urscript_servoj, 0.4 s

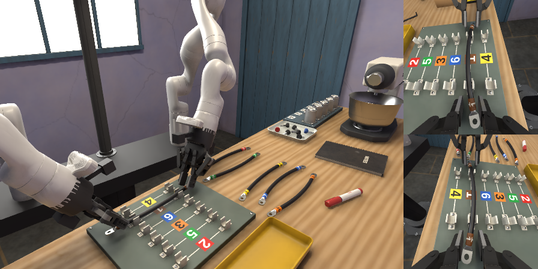R joints -10 39 -7 91 -39 58 127, 571 -193 53, 3 59 -81, 98 12 13, 26. L joints 6 34 -18 101 -34 30 93, 543 29 53, 17 -52 -84, -98 -13 -12, 26. Camera 1055 -333 469, -71 57 -41, 63 78 0
servoj([-0.1675, 0.6785, -0.1206, 1.5955, -0.6794, 1.0040, 2.2224]) # right
rq_move(178) # right
servoj([0.1022, 0.5970, -0.3105, 1.7602, -0.5959, 0.5211, 1.6227]) # left
rq_move(178) # left

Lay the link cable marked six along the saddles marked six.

servoj([-0.1144, 0.6271, -0.1261, 1.5366, -0.6639, 1.0585, 2.1146]) # right
servoj([0.0569, 0.5195, -0.2690, 1.7172, -0.5797, 0.6724, 1.6289]) # left
